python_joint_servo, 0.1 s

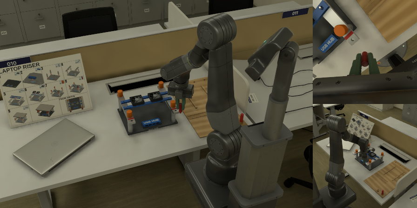R joints -20 20 111 -1 49 -124, 405 52 160, 0 -1 -100, -59 -81 1, 15. Torso joints 454. Base. Camera -843 581 1213, 75 -25 -61, -33 -94 -2
arm.servo_j([-0.345, 0.351, 1.930, -0.017, 0.860, -2.160])
arm.gripper.move(0.015)
torso.move(0.454)
base.move(0.000, 0.000, 0.000)

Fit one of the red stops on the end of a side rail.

arm.servo_j([-0.487, 0.405, 1.855, -0.007, 0.878, -2.024])
arm.gripper.move(0.009)
